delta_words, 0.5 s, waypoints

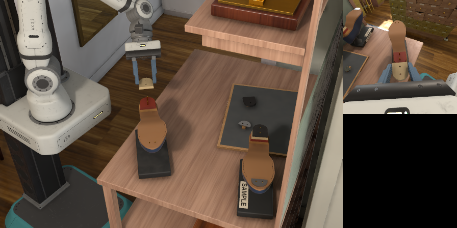R -110 887 1217, 7 70 -71, -99 0 -10, 44. Camera 1073, -2 65 76, 100 3 0

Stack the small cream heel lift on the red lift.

R right 5 down 2 near 51 close 10
